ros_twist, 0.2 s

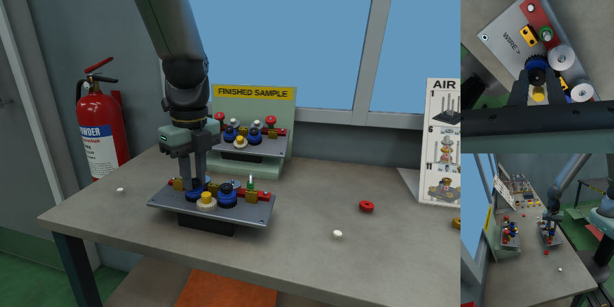R 504 75 90, 0 0 -100, 87 -49 0, 22. Base. Camera 92 -137 345, 87 29 -39, 31 -95 -1

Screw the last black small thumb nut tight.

twist: {linear: {x: 0.000, y: 0.000, z: 0.000}, angular: {x: 0.00, y: 0.01, z: -2.05}}
gripper: {position: 0.014}
cmd_vel: {linear: {x: 0.000, y: 0.000}, angular: {z: 0.00}}
